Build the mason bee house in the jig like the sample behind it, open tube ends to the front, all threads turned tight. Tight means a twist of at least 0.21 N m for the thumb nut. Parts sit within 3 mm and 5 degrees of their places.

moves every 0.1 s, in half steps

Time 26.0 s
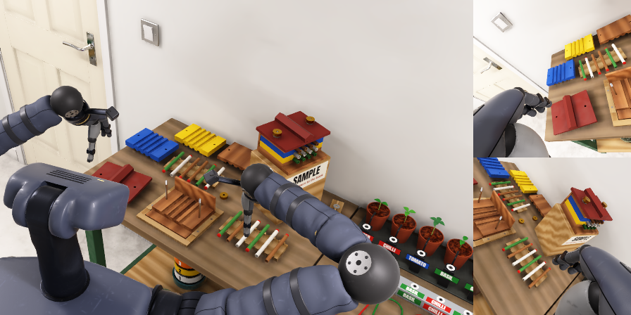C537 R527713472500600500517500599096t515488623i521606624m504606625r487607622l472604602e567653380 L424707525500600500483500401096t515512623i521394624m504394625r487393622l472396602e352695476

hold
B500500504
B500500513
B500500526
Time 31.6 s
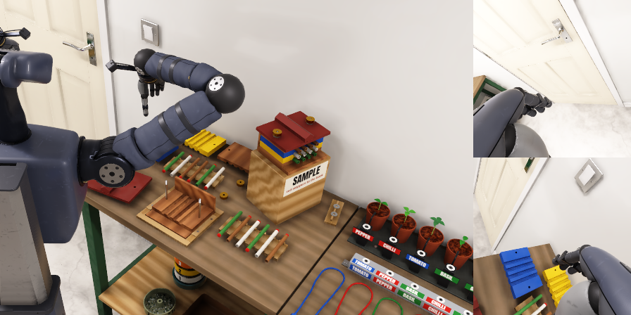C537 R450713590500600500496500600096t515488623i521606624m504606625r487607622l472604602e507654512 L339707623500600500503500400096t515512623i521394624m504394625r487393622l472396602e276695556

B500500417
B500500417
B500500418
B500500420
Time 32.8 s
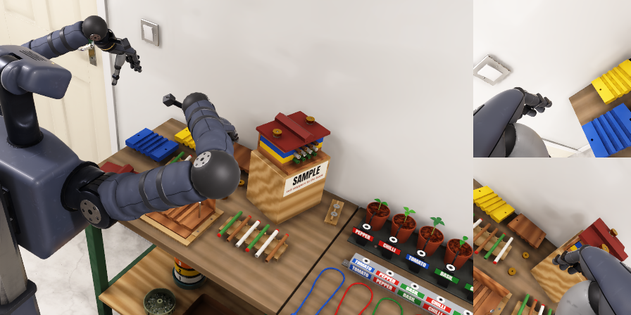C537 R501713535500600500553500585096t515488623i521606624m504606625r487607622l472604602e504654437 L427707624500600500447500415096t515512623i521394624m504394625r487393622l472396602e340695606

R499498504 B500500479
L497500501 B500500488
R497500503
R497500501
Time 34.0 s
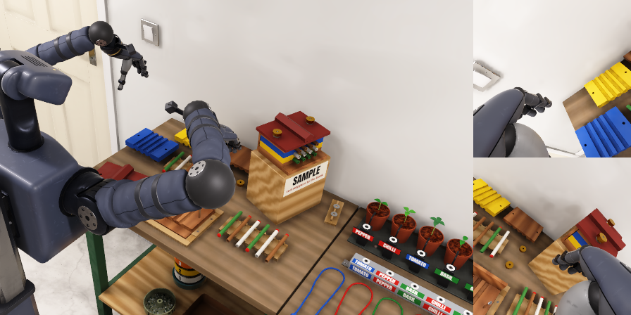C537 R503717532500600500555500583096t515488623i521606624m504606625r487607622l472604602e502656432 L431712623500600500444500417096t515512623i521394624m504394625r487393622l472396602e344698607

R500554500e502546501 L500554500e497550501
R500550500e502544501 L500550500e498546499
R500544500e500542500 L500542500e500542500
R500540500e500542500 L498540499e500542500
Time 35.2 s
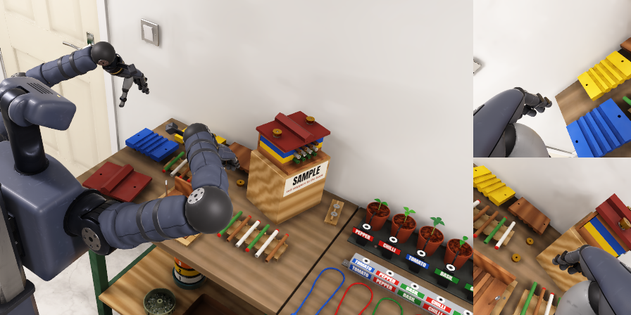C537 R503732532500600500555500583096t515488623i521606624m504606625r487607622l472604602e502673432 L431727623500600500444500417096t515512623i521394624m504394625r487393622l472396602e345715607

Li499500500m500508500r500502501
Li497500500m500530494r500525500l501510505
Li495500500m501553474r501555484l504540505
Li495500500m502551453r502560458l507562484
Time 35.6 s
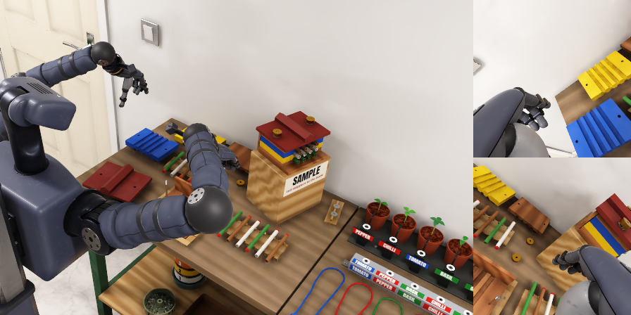C537 R503732532500600500555500583096t515488623i521606624m504606625r487607622l472604602e502673432 L431727623500600500444500417081t515512623i517395624m505438610r488435615l474423610e345715607

Lm502530457r502538446l506552457
Lr501513462l503525456
Lr501501484l500503473
Lm500501498r501500496l500500493
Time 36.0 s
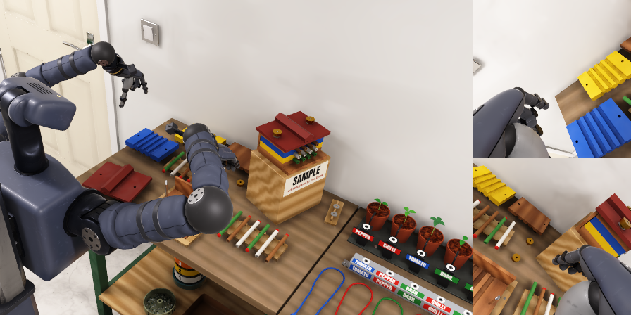C537 R503733532500600500555500583096t515488623i521606624m504606625r487607622l472604602e502673432 L431727623500600500444500417072t515512623i515395624m506456575r490460568l478461563e345715607

Ll501500498
Lr500500499l501500498
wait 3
Ri499500500m500495500r500499500 Ll500499499
Ri497500500m500471496r500482501l500495503
Ri495500500m501446477r501452490l503467506
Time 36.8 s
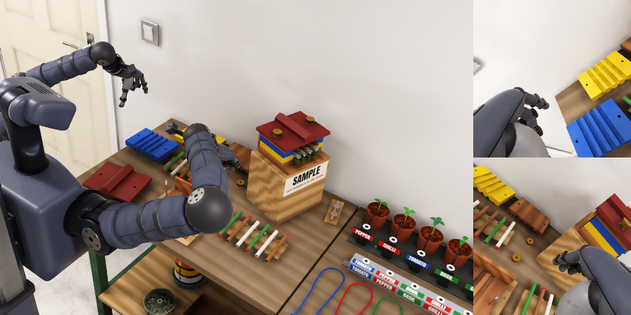C537 R503733532500600500555500583096t515488623i520606624m504597625r487602622l472603603e502673432 L431727623500600500444500417072t515512623i515395624m506457575r490460566l479461560e345715607

Ri495500500m502447460r502438461l507440489
Rm502468455r502456449l507442460
Rr501482461l502470454
Rr501498480
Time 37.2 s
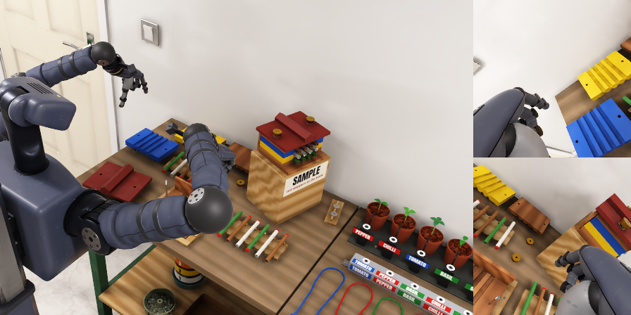C537 R503733532500600500555500583072t515488623i515605624m506544578r489541574l478537571e502673432 L431727623500600500444500417072t515512623i515395624m506457575r490460566l479461559e345715607

Rl501502489
Rm500500499r500500495l501500496
Rr500500498l501500498
hold
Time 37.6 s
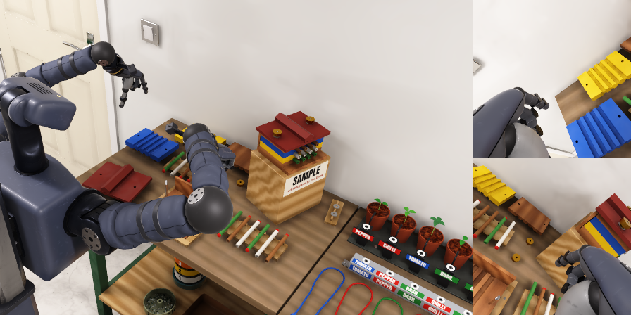C537 R503733532500600500555500583072t515488623i515605624m506544575r490540566l479539560e502673432 L431727623500600500444500417072t515512623i515395624m506457575r490460566l479461559e345715607

hold
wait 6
R487490501
R470482506
R447472510
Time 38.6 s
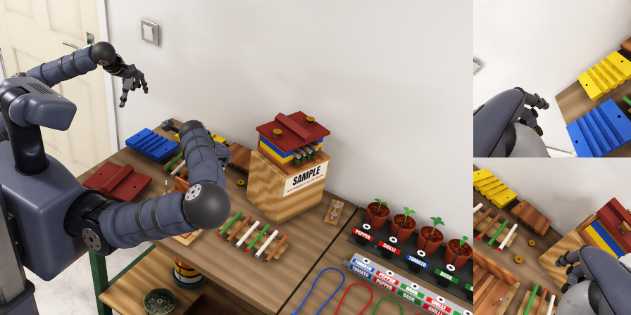C537 R499730533500600500555500583072t515488623i515605624m506544575r490540566l479539560e501671433 L431727623500600500444500417072t515512623i515395624m506457575r490460566l479461559e345715607

R431466513
R420462515
R413460517e469456531
R411460516e488472538
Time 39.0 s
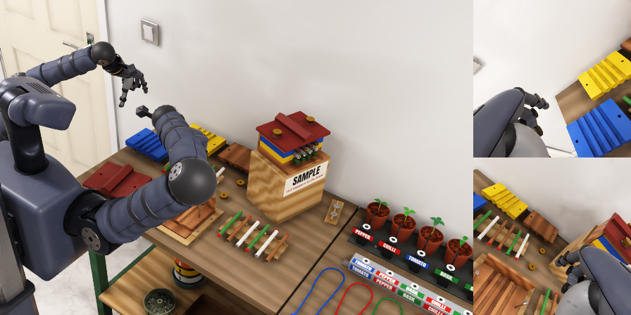C537 R481722536501600500555500583072t515488623i515605624m506544575r490540566l479539560e494661439 L430727623500600500444500417072t515512623i515395624m506457575r490460566l479461559e345715607

R413460517e500484545
R422464516e502488548
R431468513e499488544
R447474510e495488532
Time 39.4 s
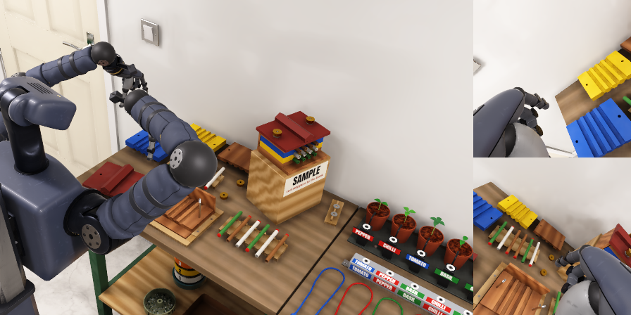C537 R465714539501600500555500583072t515488623i515605624m506544575r490540566l479539560e493657448 L431727623500600500444500417072t515512623i515395624m506457575r490460566l479461559e344715607

R466482507e498494523
R484492503e501500513
hold
hold
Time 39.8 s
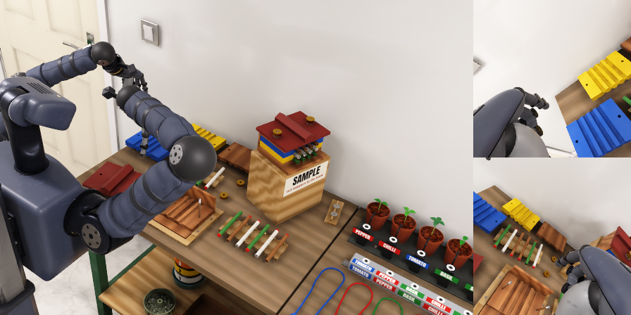C537 R462713540500600500555500583072t515488623i515605624m506544575r490540566l479539560e493656451 L431727623500600500444500417072t515512623i515395624m506457575r490460566l479461559e344715607

hold
R498500499
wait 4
R503498499
R510496497
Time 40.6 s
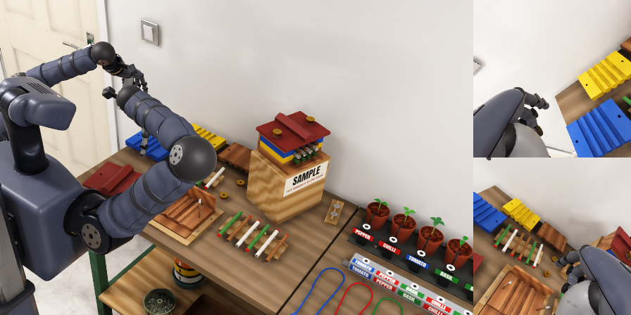C537 R462713540500600500555500583072t515488623i515605624m506544575r490540566l479539560e493657451 L431727623500600500444500417072t515512623i515395624m506457575r490460566l479461559e344715607

R522490491502502501500
R535484485503506499500e504510465
R547480477503506499500e502514454
R556478469504506501500e508524443
